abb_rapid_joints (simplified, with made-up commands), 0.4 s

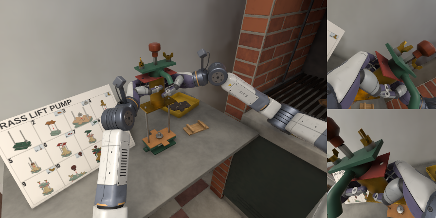R joints 64 37 -41 96 -111 50 -107, 668 -72 273, 11 90 -41, 99 -11 3, 50, tips 15 14 124, 20 80 125, 4 79 125, -13 73 121, -28 76 109. L joints 54 14 -30 90 63 -42 73, 669 -46 308, 2 -100 -3, -100 -2 -2, 51, tips 14 -14 124, 20 -80 125, 4 -80 125, -14 -80 122, -27 -76 109. Torso joints 586. Base. Camera 156 277 592, 68 -48 -55, -59 -81 -3
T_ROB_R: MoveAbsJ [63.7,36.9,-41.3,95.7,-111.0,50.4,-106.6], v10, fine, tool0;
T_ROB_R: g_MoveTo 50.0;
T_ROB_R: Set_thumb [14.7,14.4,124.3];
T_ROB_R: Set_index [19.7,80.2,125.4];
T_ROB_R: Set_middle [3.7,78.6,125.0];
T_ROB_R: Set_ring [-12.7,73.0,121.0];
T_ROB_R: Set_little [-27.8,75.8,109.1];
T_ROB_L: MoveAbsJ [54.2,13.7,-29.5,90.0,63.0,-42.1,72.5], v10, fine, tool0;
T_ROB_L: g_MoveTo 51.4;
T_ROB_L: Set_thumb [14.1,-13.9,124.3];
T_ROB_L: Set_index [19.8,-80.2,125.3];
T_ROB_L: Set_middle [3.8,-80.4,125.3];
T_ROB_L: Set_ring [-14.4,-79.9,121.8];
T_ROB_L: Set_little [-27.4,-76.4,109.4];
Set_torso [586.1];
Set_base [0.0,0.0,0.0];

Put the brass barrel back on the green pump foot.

T_ROB_R: MoveAbsJ [60.4,37.5,-41.8,97.0,-112.6,47.6,-106.6], v40, fine, tool0;
T_ROB_R: g_MoveTo 35.3;
T_ROB_R: Set_thumb [22.4,58.1,110.3];
T_ROB_R: Set_index [20.7,54.7,120.2];
T_ROB_R: Set_middle [4.1,65.9,122.3];
T_ROB_R: Set_ring [-12.5,70.7,120.6];
T_ROB_R: Set_little [-27.7,75.7,109.1];
T_ROB_L: MoveAbsJ [50.7,14.1,-29.9,90.9,63.5,-39.7,70.5], v40, fine, tool0;
T_ROB_L: g_MoveTo 37.0;
T_ROB_L: Set_thumb [22.8,-57.9,109.4];
T_ROB_L: Set_index [20.1,-55.8,120.1];
T_ROB_L: Set_middle [4.8,-64.5,120.7];
T_ROB_L: Set_ring [-14.1,-73.8,121.4];
T_ROB_L: Set_little [-27.3,-76.2,109.4];
